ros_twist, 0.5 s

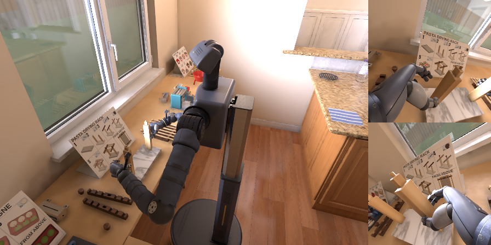R 475 -118 138, 0 92 -38, 100 0 0, 35, tips 15 21 124, 24 71 125, 6 71 125, -10 42 56, -22 41 51. L 463 200 177, 11 -81 -57, -99 -12 -2, 53, tips 14 -12 124, 24 -81 126, 6 -81 126, -10 -40 66, -21 -39 60. Base. Camera -146 929 1059, 27 -78 -56, -94 -33 0

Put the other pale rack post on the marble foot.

right_twist: {linear: {x: -0.002, y: -0.002, z: -0.019}, angular: {x: 0.01, y: -0.01, z: -0.01}}
right_gripper: {position: 0.020}
right_thumb: {thumb_x: 0.000, thumb_y: 0.000, thumb_z: 0.000}
right_index: {index_x: 0.000, index_y: 0.000, index_z: 0.000}
right_middle: {middle_x: 0.000, middle_y: 0.000, middle_z: 0.000}
right_ring: {ring_x: 0.000, ring_y: 0.000, ring_z: 0.000}
right_little: {little_x: 0.000, little_y: 0.000, little_z: 0.000}
left_twist: {linear: {x: 0.000, y: 0.000, z: 0.000}, angular: {x: 0.00, y: 0.00, z: 0.00}}
left_gripper: {position: 0.053}
left_thumb: {thumb_x: 0.000, thumb_y: 0.000, thumb_z: 0.000}
left_index: {index_x: 0.000, index_y: 0.000, index_z: 0.000}
left_middle: {middle_x: 0.000, middle_y: 0.000, middle_z: 0.000}
left_ring: {ring_x: 0.000, ring_y: 0.000, ring_z: 0.000}
left_little: {little_x: 0.000, little_y: 0.000, little_z: 0.000}
cmd_vel: {linear: {x: 0.000, y: 0.000}, angular: {z: 0.000}}
